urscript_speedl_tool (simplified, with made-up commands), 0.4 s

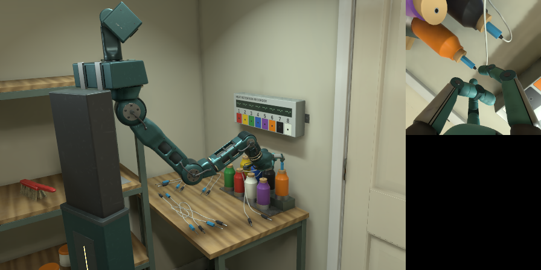R 314 520 1475, 72 33 61, 18 -94 29, 30, tips 0 29 107, 17 10 152, -17 10 152. Base. Camera 755, -1 25 97, 100 5 0

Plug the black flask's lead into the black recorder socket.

speedl(in_tool([0.033, -0.062, -0.186, 0.04, 0.09, -0.06]), a=5)
rq_move(204)
set_thumb([0.000, 0.000, 0.000])
set_index([0.000, 0.000, 0.000])
set_middle([0.000, 0.000, 0.000])
set_base([0.000, 0.000, 0.000])
